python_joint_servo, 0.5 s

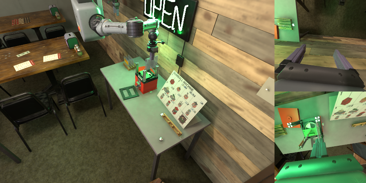R joints 126 65 -134 117 -74 8 -47, 407 -378 1109, 0 0 -100, 9 -100 0, 2. L joints -12 122 4 107 -70 27 117, 395 506 1212, 0 0 -100, 0 100 0, 94. Torso joints 546. Base. Camera -184 -1399 1854, 29 66 -70, 91 -41 0
right.servo_j([2.202, 1.137, -2.338, 2.050, -1.292, 0.138, -0.828])
right.gripper.move(0.002)
left.servo_j([-0.214, 2.135, 0.075, 1.872, -1.230, 0.471, 2.038])
left.gripper.move(0.094)
torso.move(0.546)
base.move(0.000, 0.000, 0.000)

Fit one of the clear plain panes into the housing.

right.servo_j([1.940, 1.141, -2.249, 1.991, -1.197, 0.001, -0.863])
right.gripper.move(0.000)
left.servo_j([-0.212, 2.136, 0.075, 1.872, -1.231, 0.474, 2.038])
torso.move(0.544)
